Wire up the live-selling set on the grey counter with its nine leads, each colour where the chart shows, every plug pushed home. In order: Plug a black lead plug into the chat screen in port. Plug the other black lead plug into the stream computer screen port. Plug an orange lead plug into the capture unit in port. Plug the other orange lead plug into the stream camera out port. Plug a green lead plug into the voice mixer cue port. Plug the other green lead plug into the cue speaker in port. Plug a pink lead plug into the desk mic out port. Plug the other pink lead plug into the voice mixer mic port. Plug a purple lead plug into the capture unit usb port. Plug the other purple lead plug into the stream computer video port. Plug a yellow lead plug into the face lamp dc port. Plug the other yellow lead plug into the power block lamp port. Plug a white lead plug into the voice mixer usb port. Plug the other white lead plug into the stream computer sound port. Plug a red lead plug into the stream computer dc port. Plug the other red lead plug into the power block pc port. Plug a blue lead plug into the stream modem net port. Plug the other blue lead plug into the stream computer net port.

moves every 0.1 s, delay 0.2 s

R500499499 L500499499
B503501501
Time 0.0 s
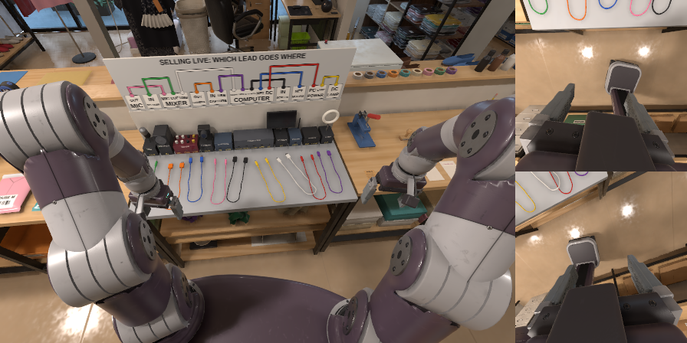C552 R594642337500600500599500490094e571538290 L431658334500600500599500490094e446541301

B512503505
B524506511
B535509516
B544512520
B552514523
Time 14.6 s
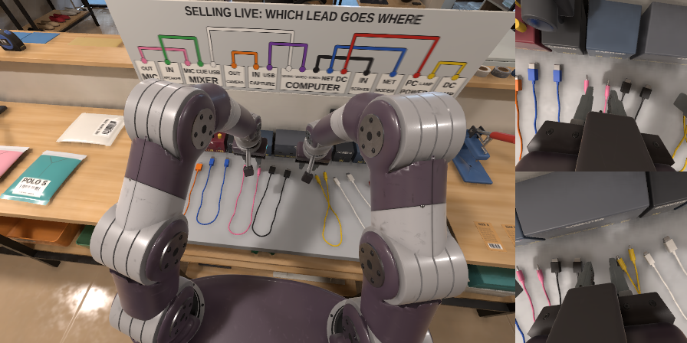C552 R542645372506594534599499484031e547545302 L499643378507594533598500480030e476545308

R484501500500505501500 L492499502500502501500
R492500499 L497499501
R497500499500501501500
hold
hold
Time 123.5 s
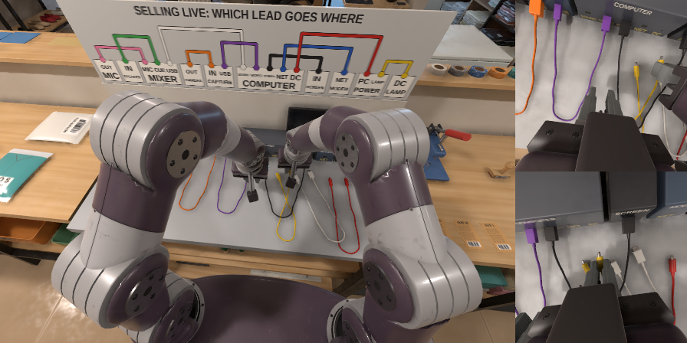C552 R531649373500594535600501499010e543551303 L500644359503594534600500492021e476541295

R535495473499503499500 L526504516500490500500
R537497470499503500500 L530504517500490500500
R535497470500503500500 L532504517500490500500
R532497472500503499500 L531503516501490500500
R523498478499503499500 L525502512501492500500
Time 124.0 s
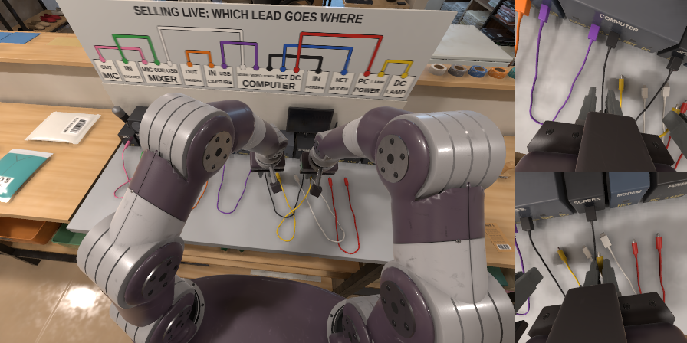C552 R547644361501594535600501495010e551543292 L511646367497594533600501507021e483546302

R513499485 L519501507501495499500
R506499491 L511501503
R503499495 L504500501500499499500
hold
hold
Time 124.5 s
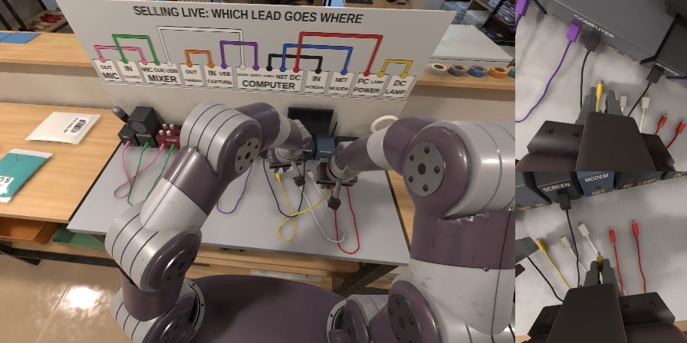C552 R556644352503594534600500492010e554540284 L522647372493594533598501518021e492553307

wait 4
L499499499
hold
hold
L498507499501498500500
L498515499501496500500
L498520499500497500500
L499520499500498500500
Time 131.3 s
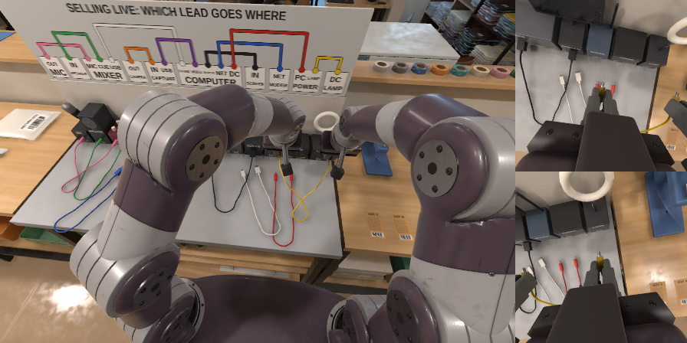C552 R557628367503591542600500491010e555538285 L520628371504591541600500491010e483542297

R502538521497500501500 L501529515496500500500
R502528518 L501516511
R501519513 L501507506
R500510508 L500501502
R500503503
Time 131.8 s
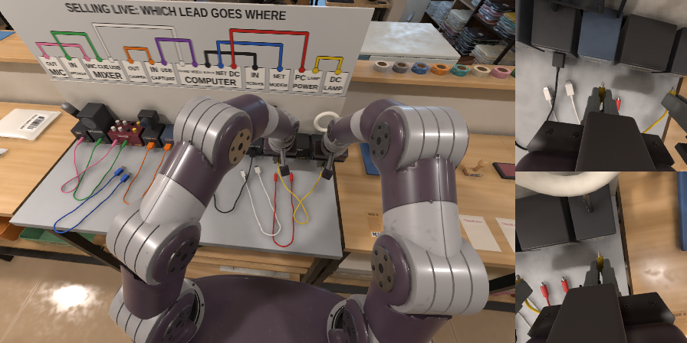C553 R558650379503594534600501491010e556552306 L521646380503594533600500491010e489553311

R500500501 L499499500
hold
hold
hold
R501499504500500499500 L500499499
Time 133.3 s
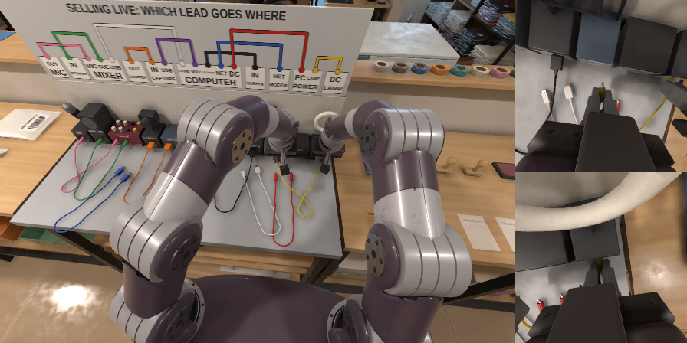C552 R559653387503594534600500491010e556557312 L521647381503594534600500491010e489554312

R500499507
R500499509
hold
hold
R500499505
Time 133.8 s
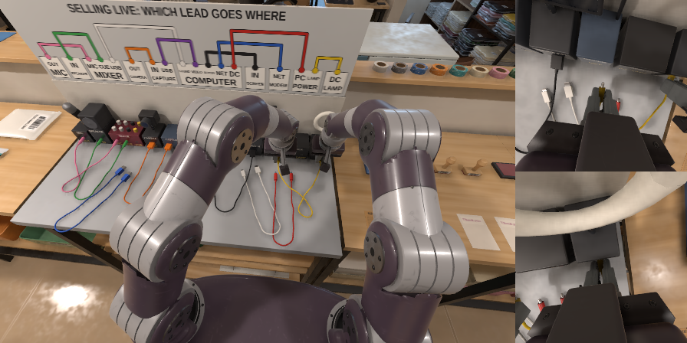C552 R559653388503595532600500491010e556558314 L521646382503594534600500491010e489554313

R499499501
R499499500
hold
hold
R499499501501500500515
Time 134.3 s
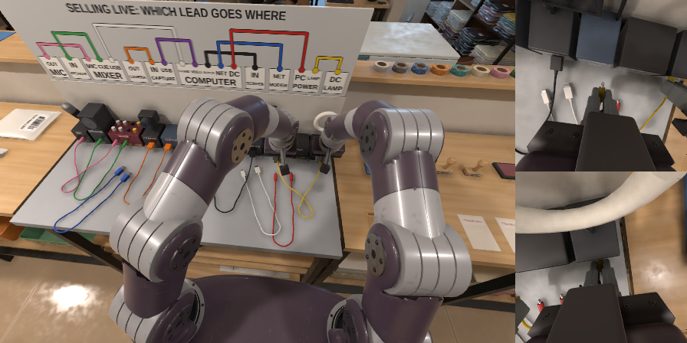C552 R559653387504594534600500491010e556557312 L521647381503594534600500491010e489554312

hold
hold
hold
hold
hold
hold
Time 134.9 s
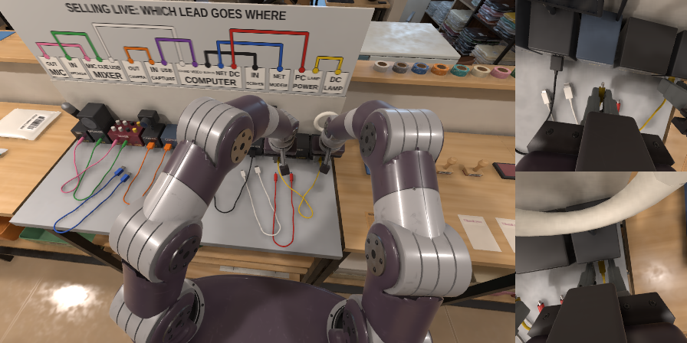C552 R559653387504594534600500491025e556557312 L521647381503594534600500491010e489554312

hold
R499489497
R500478493 L500499499
R503472486 L506499498
R508471480 L515500498
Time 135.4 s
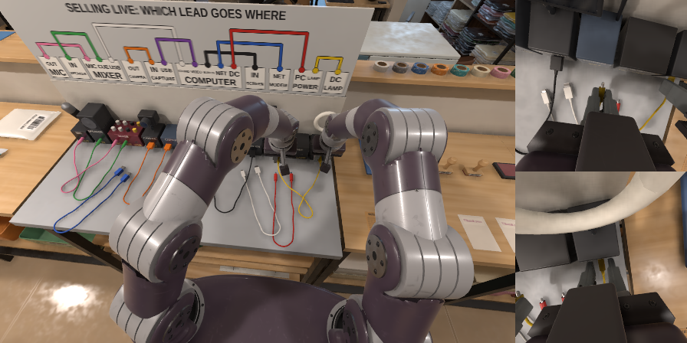C553 R559650386504594535600500491025e556556311 L521647381503594534600500491010e489554312

R517477472 L528502499
R523484466 L537504499
R524487465 L539505500
R521489468 L535507502501501500500
R513493479 L522510505
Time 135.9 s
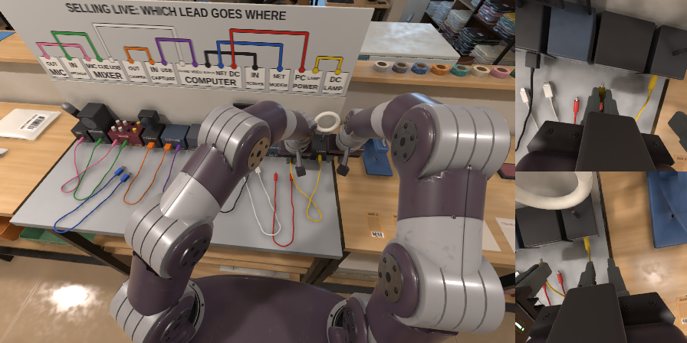C552 R566639375503594535600500491025e559546298 L532648381503594534600500491010e495558313

R505497490 L509513506
Re501496502 L502509506e503508504
L500504503
R500499499 L500500500500500500500
R500499498
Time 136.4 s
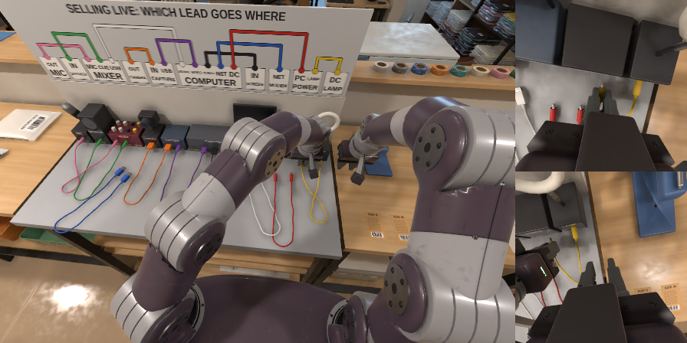C552 R572637366503594535600500491025e560542291 L543654384503594534600500490010e502568316

hold
hold
Re500506498 L499499505e499508502
L500499510
L500499511
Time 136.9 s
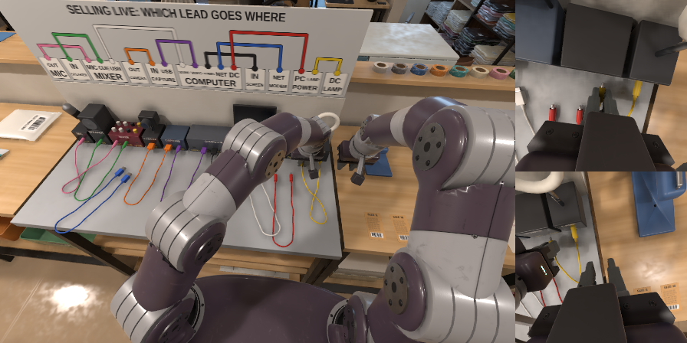C552 R572637366504594534600500491025e560541291 L543654384503594534600501490010e502568317

L500498510
L500499506
hold
hold
L500499504
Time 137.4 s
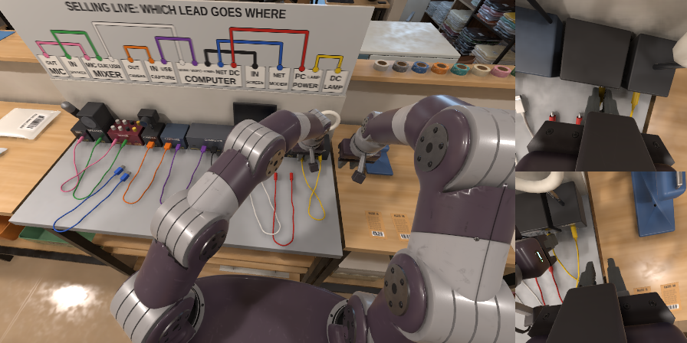C552 R572635366504594534600500491025e560541291 L543653389502594533600501490010e503570319

L500499506
L500499508
L500499508
L500499506
L500499505
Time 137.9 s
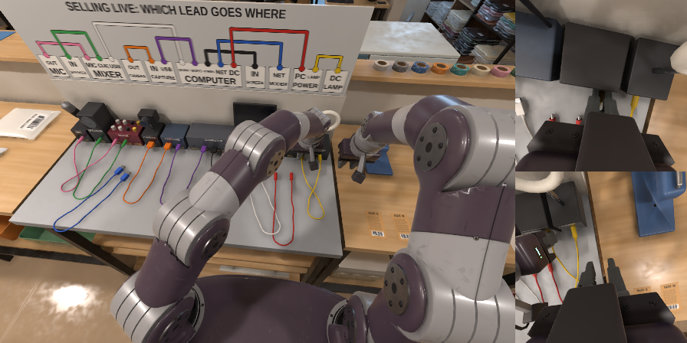C552 R572635366504594534600500491025e560541291 L543653390502594533600501490010e503572321

L500499502
L499499498
L499499497
hold
hold
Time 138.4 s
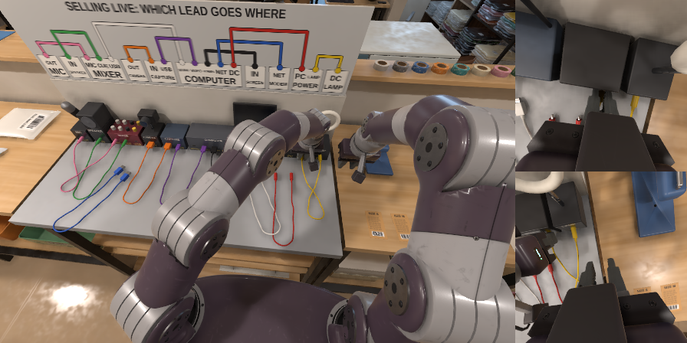C552 R572636366504594534600500491025e560541291 L543653389503594534600501490010e503571320

hold
hold
L499499497500500500515
hold
hold
hold
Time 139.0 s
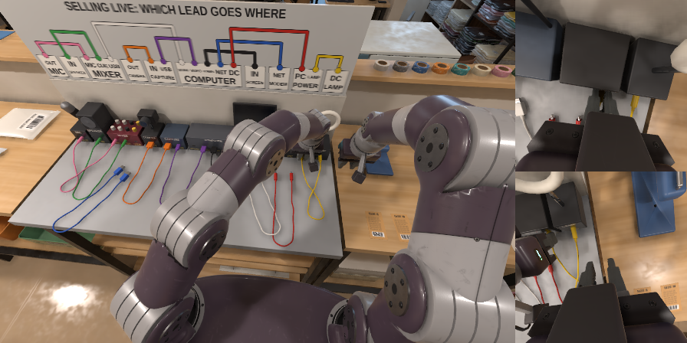C552 R572635366504594534600500491025e560541290 L543653389503594534600501490019e502570319

hold
hold
L499490497
R499499499500500500493 L498480493
R501499499500497500500 L497473488500503500500
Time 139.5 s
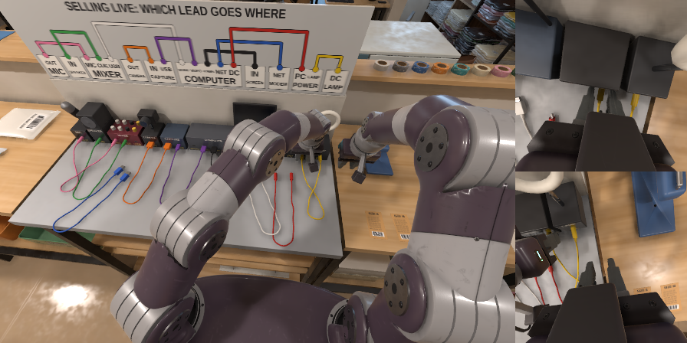C552 R572635366504594534600500491025e560541290 L543653389503594534600501490025e503570319

R503498500500493500500 L494474484500506500497
R506498501500489500500 L491484480500511500500
R508499502500486500500 L490495478499515500500
R508500502500484500500 L489500477499516500500
R508500502501485500500 L489501478499515500500
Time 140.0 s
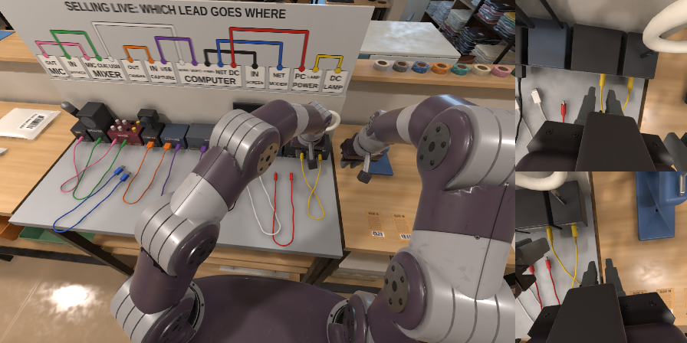C552 R573635366501594534600500498018e562541291 L542642384505594535599501484022e498560313

R507499501501488500500 L490501482500512500500
R504498500500491500500 L493500487500508500500
R502499500 L496499493499504500500
hold
hold
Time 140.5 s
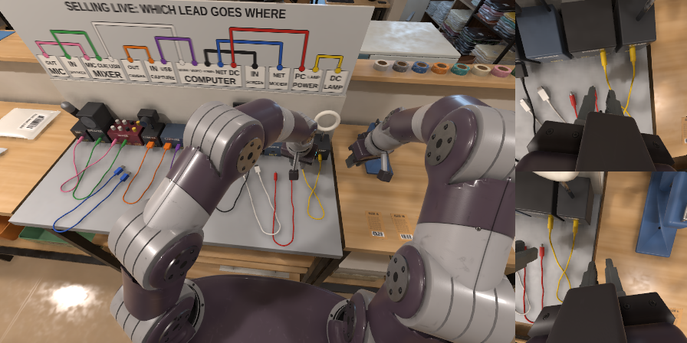C552 R578635368492594533597500524018e566543293 L537643373514594532591500458022e492553307

R499498499 L499500499500500500500
hold
L499499499
hold
B500506500
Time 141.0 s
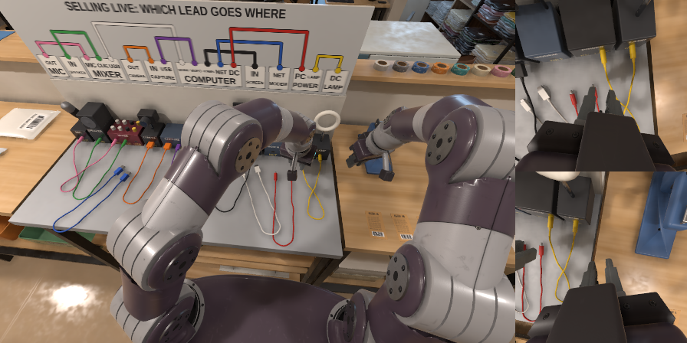C552 R578635368491594533597500525018e566543293 L536643372515594531590500457022e492553307

B500515500
B500527500
B500537500
B500547500
B500555500
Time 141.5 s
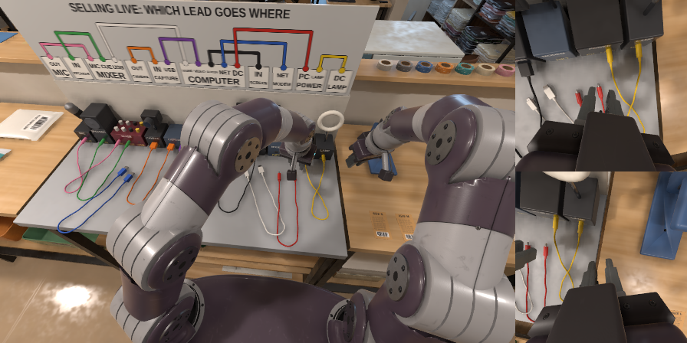C552 R577636368491594533597500525018e564543293 L535643372514594531590500457022e490552307

B500560499
B500564499
B499567500
B499568500
B500566500
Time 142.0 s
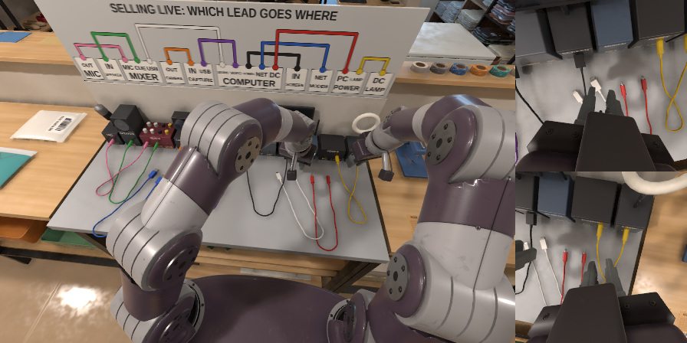C552 R578635368491594533597500525018e566543293 L536643372514594531590500457022e492552307

B500562500
B500556500
B500550500
B500541500
B500531500
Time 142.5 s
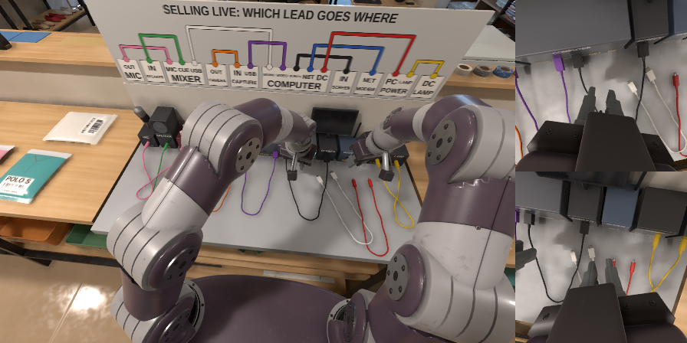C552 R578635368492594533597500525018e567543293 L537643372515594531590500457022e493553307

B500520500
hold
hold
hold
hold
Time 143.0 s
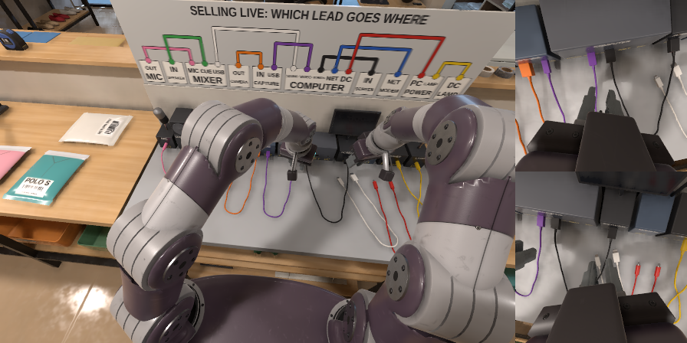C552 R579635368492594533597499525018e567543293 L537643372515594531590500457022e494553307

hold
hold
hold
L500499499
hold
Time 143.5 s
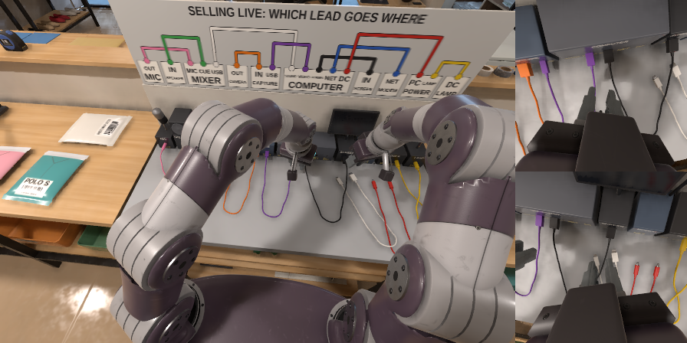C552 R578635368492594533597500525018e566543293 L536643372515594531590500457022e492553307

hold
R501501488498498499500 L503499498
R504504475496495499500 L507499497500501500500
R507507461494492498500 L512499496500502500500
R508509452492489497500 L515499495500502500500
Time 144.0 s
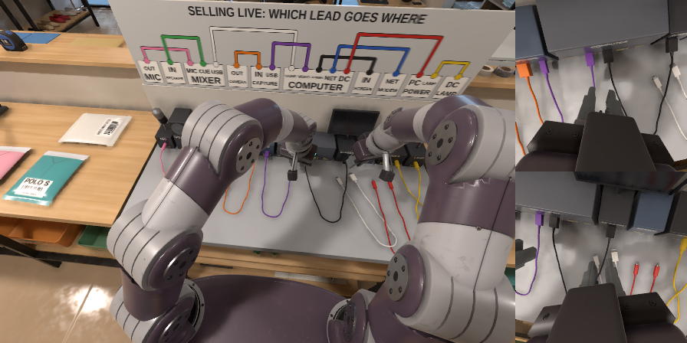C552 R579636366492594532597500526018e566543292 L537643372515594531590500457022e493553307

R509510447491488497500 L516499495501502500500
R509510446491488496500 L517499495501503500500
R510510447491489496500 L517498495500503499500
R510510446491489495500 L516499494500503499500
R510510447491488495500 L516500495
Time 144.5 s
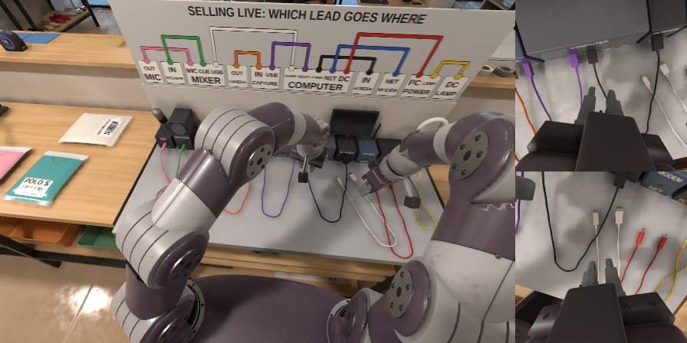C552 R583641342492598518590500544018e567540283 L545643370515594530589501454022e496555307

R510510449491488495500 L515499495500502500500
R508508460493491495500 L512499496500502500500
R505504472495494496500 L508499497
R502502484 L504499498500501499500
R500500492498499499500e502497503 Le500501500
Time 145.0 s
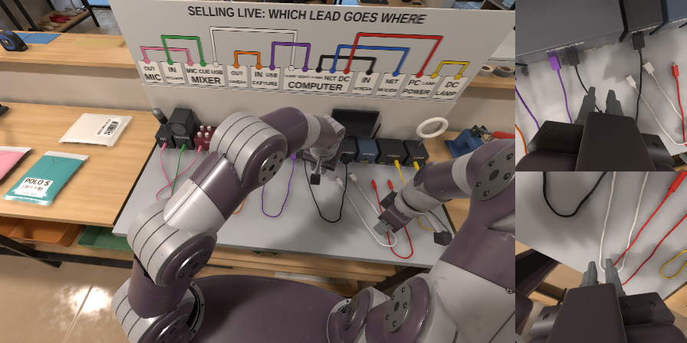C552 R589646316498600504579500561018e566538275 L554643368516594530587501450022e501557307

R499500497
hold
hold
hold
hold
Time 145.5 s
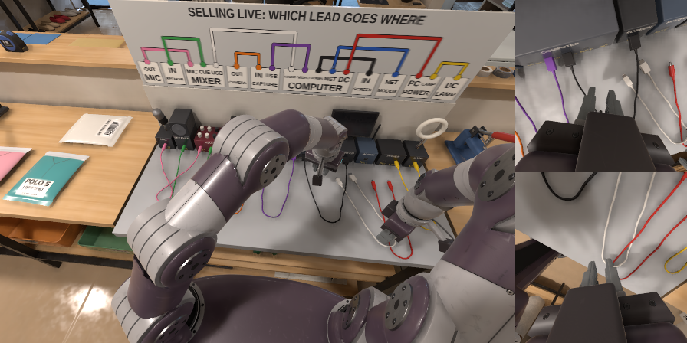C552 R590648312499600501578500563018e566537275 L555644368517594529586500449022e501558307

hold
L500499499
hold
R498498499
hold
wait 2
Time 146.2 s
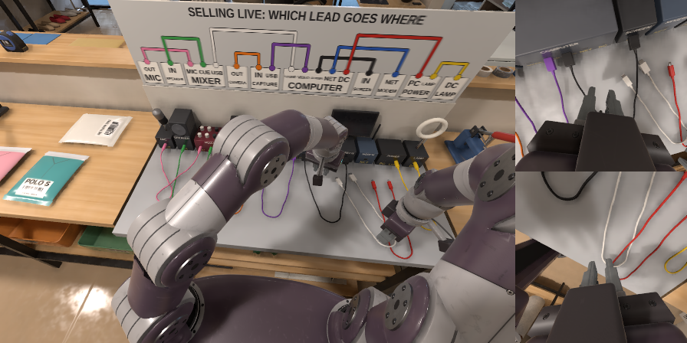C552 R590648312499600500578500563018e566537274 L555644368517594529586500449022e501558307

R500508500500498500500
R501516500500496499500
R501521500500496499500
R500521500
R499516499
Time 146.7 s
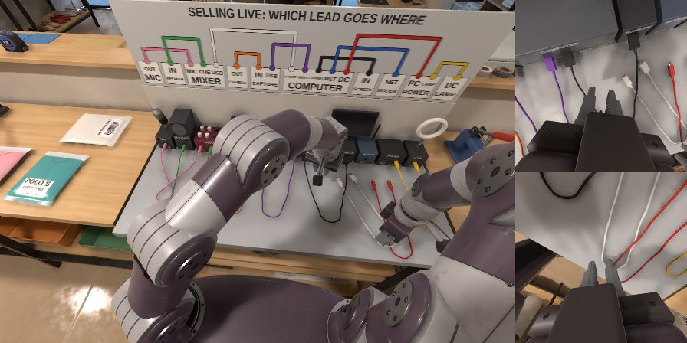C552 R590651312500600500576500565018e568538277 L555644368517594529586500449022e501558307

R499510499
R499505499
hold
hold
R499499499500500500482
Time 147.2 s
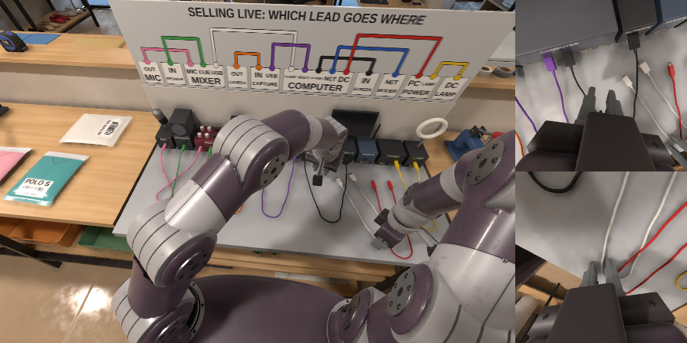C552 R590659313500600500575500567018e571542282 L555644368517594529586500449022e501558307

hold
hold
hold
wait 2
R499493501
R499486502501500500500
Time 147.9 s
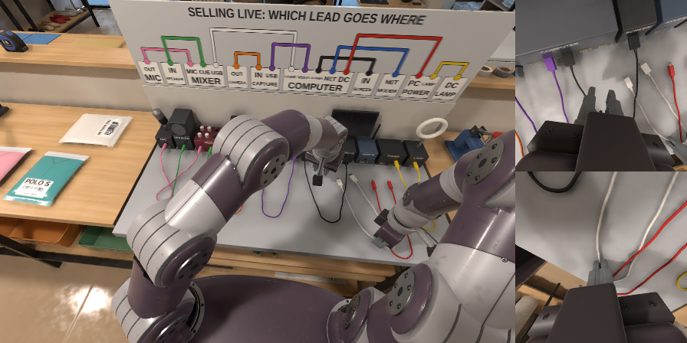C552 R590659313500600500575500567003e571542282 L555644368517594529586500449022e501558307

R499477504504500500500
R500468506507500499500
R500457508511500499500
R500450510515500499500
R500448511516500499500
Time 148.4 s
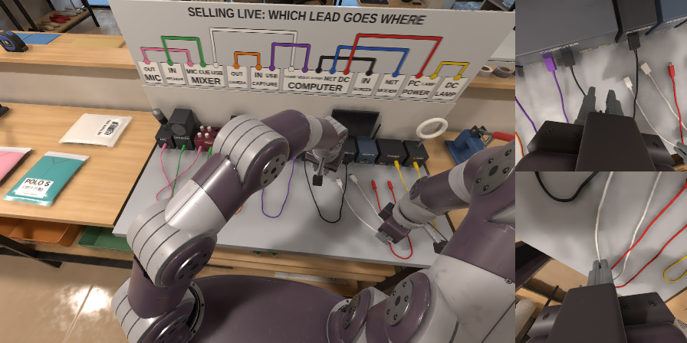C552 R590652314500600504575497566003e567538275 L555644368517594529586500449022e501558307

R500448511516500499500
R501447511516500499500
R500447511517500498500
R497448512517500498500
R496450514516500499500
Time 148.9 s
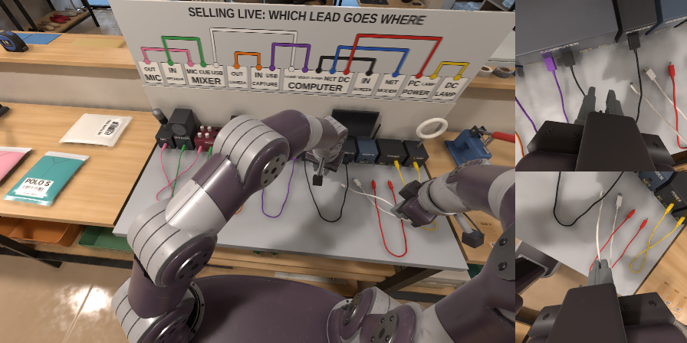C552 R591626320503595531574477563003e553532255 L555644368517594529586500449022e501558307

R497459527512500499500
R499469539509500499500
R499471540509499499500
R499470532511499499500
R497467520512499499500
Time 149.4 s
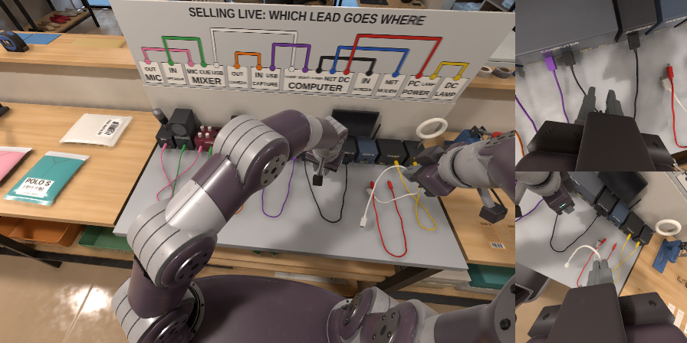C552 R591600333506583555574459554003e548530249 L555643368517594529586500449022e502558307

R495466510511499498500
R493471507509498497500
R491481509506496496500
R488490512503495495500
R486496514501494494500
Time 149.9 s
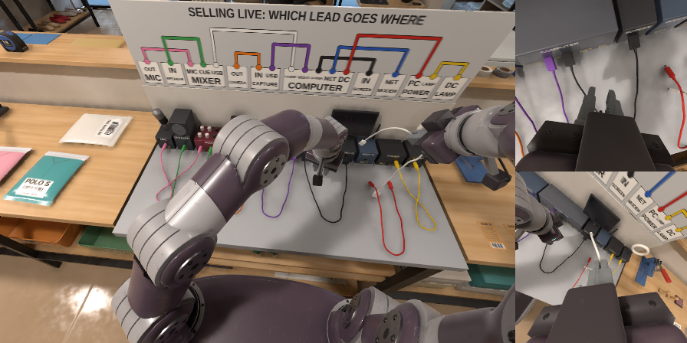C552 R589584343507571570571448547003e548530247 L555643368517594529586500449022e501558307

R484499515500494493500
R483499515499493493500
R484499514500493494500
R486499513500494494500
R487499512500495495500
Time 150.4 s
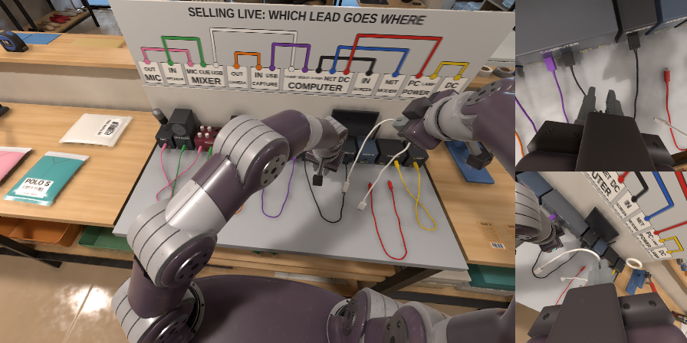C552 R582582351507570571559439553003e550529248 L555644368517594529586500449022e501558307

R488499510500496496500
R492504506498497497500
R495512503496498498500
R496522500493499500500
R495530495490499501500
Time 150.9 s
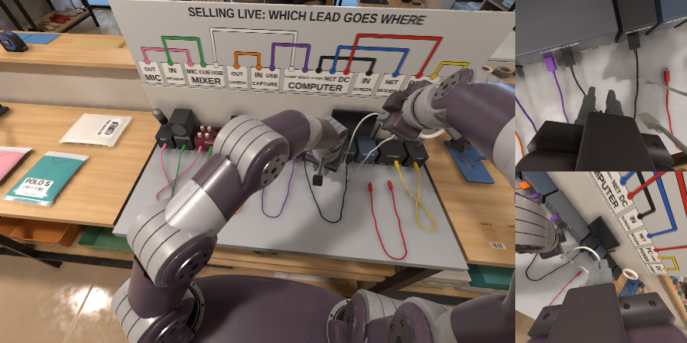C552 R576583357507570571549436559003e553529251 L555644368517594529586500449022e501558307

R489535483489500501500
R482535472489500501500
R477531463489500501500
R475529459490500501500
R475529459490500502500
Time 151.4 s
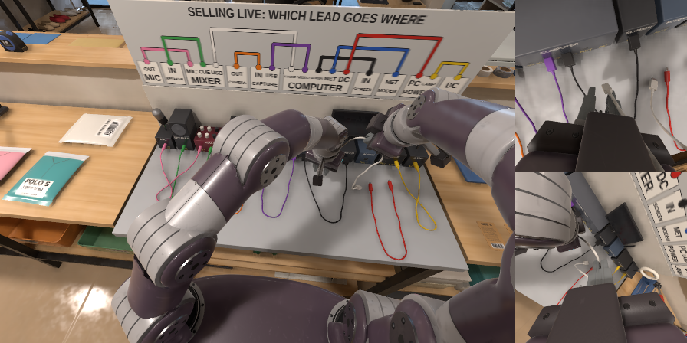C552 R573597353506580560549445568003e553529254 L555644368517594529586500449022e501558306

R475531461489499502500
R476533462488499502500
R477535464488500501500
R479538466487500501500
R480541469486500502500
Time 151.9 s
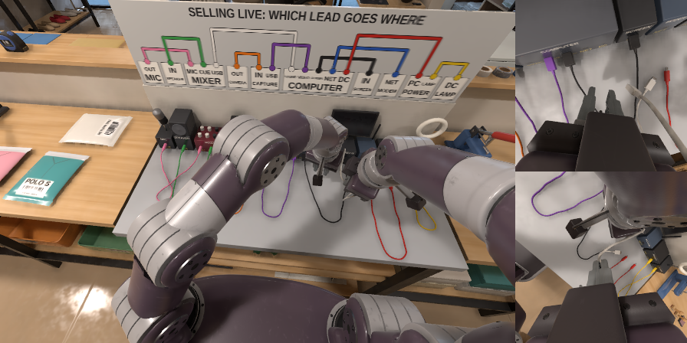C552 R561614333504589544549459577003e553530246 L555644368517594529586500449022e501558307

R481543471485500502500
R483544473485500502500
R485541477487500502500
R488537481488500502500
R491531486490500502500
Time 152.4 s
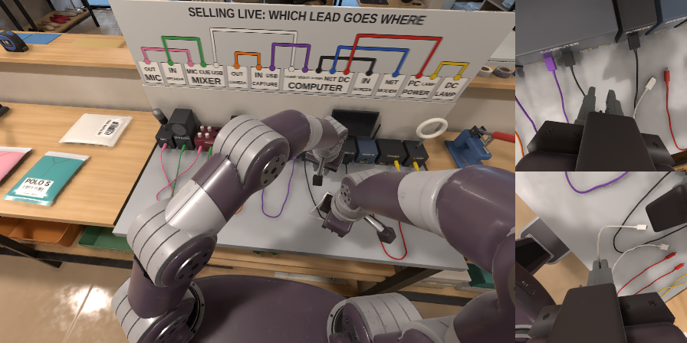C552 R550638315503598519550483585003e554531258 L555643368517594529586500449022e501558307

R494525491492500501500
R496518494495500501500 L499499499
R497512496497500501500
R498505498
hold
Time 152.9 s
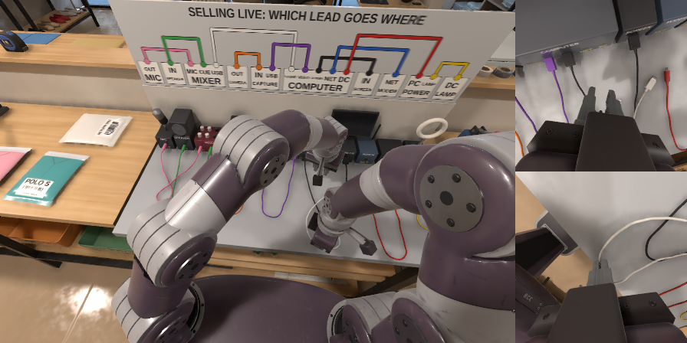C552 R546654309500600502550498586003e551535276 L555644368517594529586500449022e501558307

hold
hold
R500499499500500500540
R500499499500500500540
R499499499500500500540
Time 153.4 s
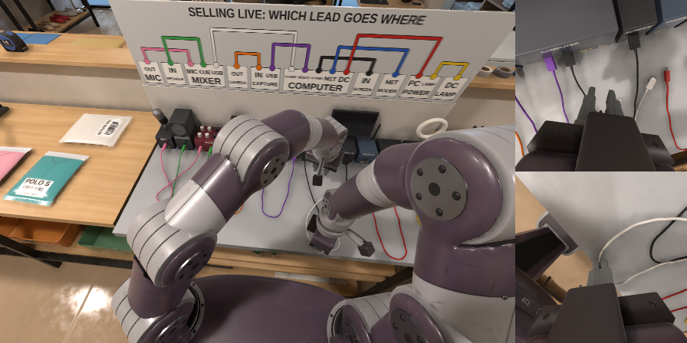C552 R546655308500600501550499586003e551536278 L555644368517594529586500449022e501558307

R499500499500500500520
hold
hold
hold
hold
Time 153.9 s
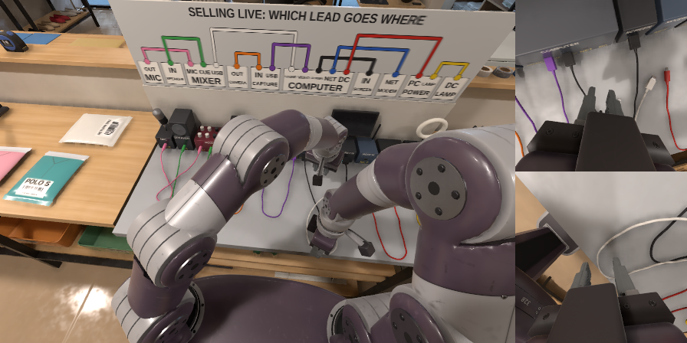C552 R546656308500600500550500586043e551536278 L555644368517594529586500449022e501558307

R499498499
R499492500
R499485500500499500500
R499476499
R499471499
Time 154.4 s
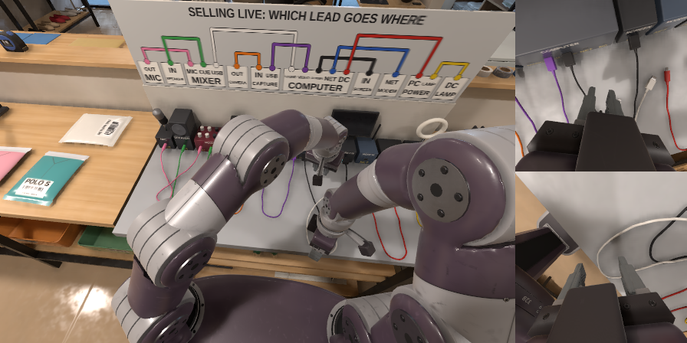C552 R546654308500600500550500586063e551535277 L555644368517594529586500449022e501558307

R499475499500499500500
R499483499
R499490500
R499494500
hold
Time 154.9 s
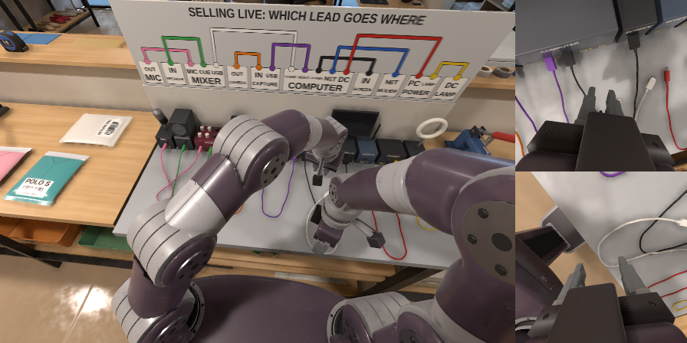C552 R546643308499600501549499587063e553531265 L555643368517594529586500449022e501558307

hold
hold
R505500504500507501464 L500499498500501500500
R512500510501514502500 L501500496500503500500
R518500516503522503500 L502501493500505501500
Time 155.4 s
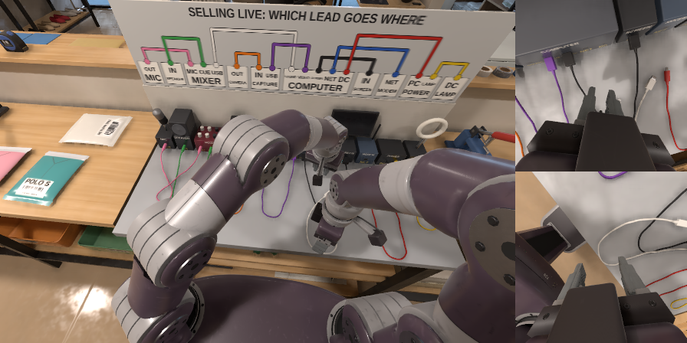C552 R546641309499600501550500587063e553531264 L555644368517594529586500449022e501558307

R523500519504528503500 L502501492499506501500
R526501522504531503500 L502501491499506500500
R527501523505532502500 L502501491499506500500
R528501523505532502500 L503501491499506501500
R528500523506532501500 L502502491499507501500
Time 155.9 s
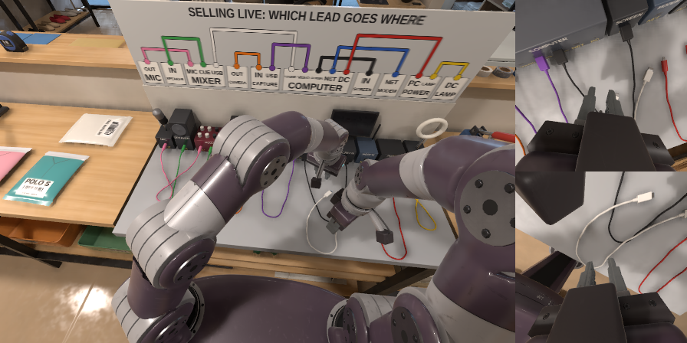C552 R558642319494600507583501555027e555532269 L557644364519594527581500441022e502558306

R529500523506532500500 L501502491499507501500
R531501522506532500500 L500501491499506500500
R532501522506532499500 L500501491499506500500
R532500522506532498500 L500501491499507501500
R532500522506532498500 L500501491499507501500
